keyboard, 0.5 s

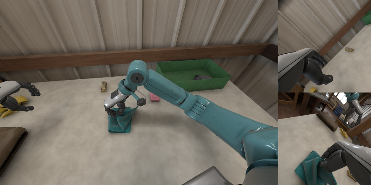R -94 405 271, 7 100 0, -99 7 -9, 1, tips 15 42 122, 21 58 125, 4 58 124. L -398 305 263, -2 93 37, 3 37 -93, 39, tips 15 -20 124, 21 -74 125, 4 -74 125. Base. Head -22 45. Camera 498, 0 71 71, 100 0 0

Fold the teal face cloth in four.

R> a29 r25 s2 x1 L> x1
